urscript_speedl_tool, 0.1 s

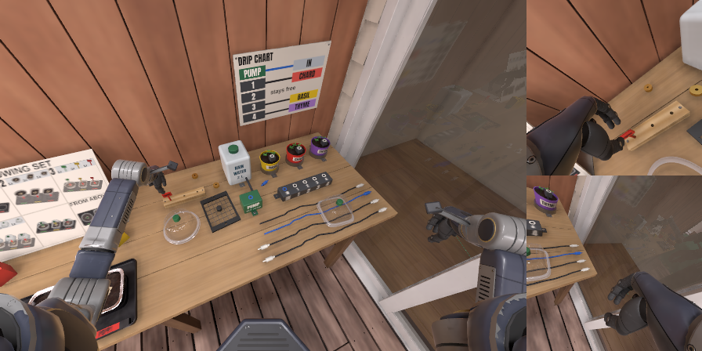R 477 534 252, 0 100 0, 56 0 83, 22, tips 15 29 124, 24 66 126, 7 65 125, -10 41 66, -22 39 59. L -389 615 477, 0 100 0, 38 0 -93, 22, tips 15 -29 124, 23 -65 125, 6 -66 125, -10 -40 66, -21 -39 59. Base. Head 0 49. Camera 1549, 0 75 66, 100 0 0

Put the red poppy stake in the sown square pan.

speedl(in_tool([0.000, 0.000, 0.000, 0.00, 0.00, 0.00]), a=5) # right
rq_move(198) # right
set_thumb([0.000, 0.000, 0.000]) # right
set_index([0.000, 0.000, 0.000]) # right
set_middle([0.000, 0.000, 0.000]) # right
set_ring([0.000, 0.000, 0.000]) # right
set_little([0.000, 0.000, 0.000]) # right
speedl(in_tool([0.003, -0.002, 0.097, 0.00, 0.00, 0.00]), a=5) # left
rq_move(196) # left
set_thumb([0.000, 0.000, 0.000]) # left
set_index([0.000, 0.000, 0.000]) # left
set_middle([0.000, 0.000, 0.000]) # left
set_ring([0.000, 0.000, 0.000]) # left
set_little([0.000, 0.000, 0.000]) # left
set_base([0.000, 0.000, 0.00])
set_head([0.00, 0.00])
